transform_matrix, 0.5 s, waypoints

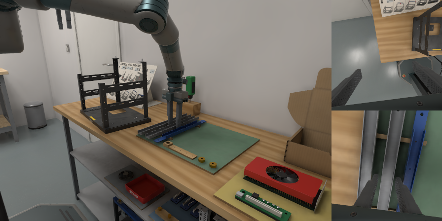R 627 -401 837, -1 0 -100, 0 -100 0, 42. L 473 399 1306, 0 0 -100, 0 -100 0, 128. Base. Camera -76 -1057 1219, 67 68 -31, 71 -70 0
right matrix: 1.000 -0.005 -0.010 0.627 -0.005 -1.000 0.002 -0.401 -0.010 -0.002 -1.000 0.837; gripper: 0.042
left matrix: 1.000 0.000 -0.002 0.473 0.000 -1.000 0.001 0.399 -0.002 -0.001 -1.000 1.306; gripper: 0.128
base: 0.000 0.000 0.000

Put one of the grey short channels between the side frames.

right matrix: 1.000 -0.009 -0.002 0.629 -0.009 -1.000 -0.001 -0.402 -0.002 0.001 -1.000 0.828
left matrix: 1.000 0.000 -0.002 0.472 0.000 -1.000 0.002 0.399 -0.002 -0.002 -1.000 1.306
